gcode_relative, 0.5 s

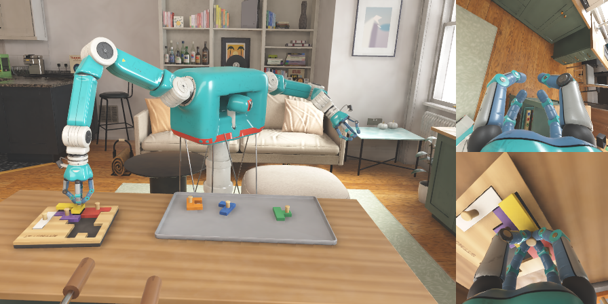R 103 -717 56, -1 -6 -100, 48 88 -6, 7, tips 0 -11 121, 10 0 121, 0 9 121, -11 0 121. L 497 371 178, 75 16 -65, 60 27 76, 30, tips 0 22 123, 22 0 123, 0 -21 123, -21 0 123. Base. Camera 1205 -1142 533, -68 68 -27, 71 71 2

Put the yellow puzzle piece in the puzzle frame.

T1 G91 G1 X-1.5 Y2.6 Z-5.2 A1.6 B-0.6 C-0.4 S0.0
